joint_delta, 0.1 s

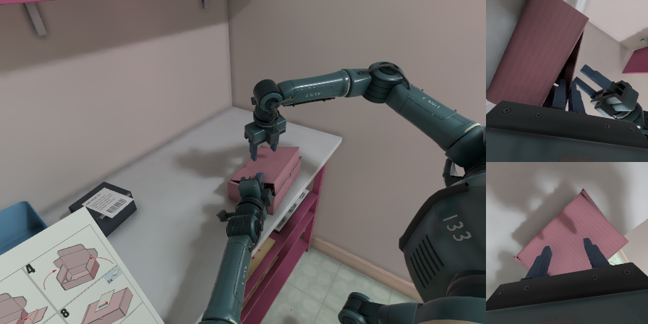R joints 109 23 -105 76 -86 91 -107, 567 -154 908, 17 -21 -96, -38 -91 13, 62. L joints 63 32 -79 99 -93 6 -94, 526 -74 874, 40 -91 -10, 29 2 96, 7. Torso joints 248. Base. Camera 203 421 1359, 50 -64 -58, -80 -60 -2

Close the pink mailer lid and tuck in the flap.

R480465490435508519516536 L499500498499500503501499 B500500500
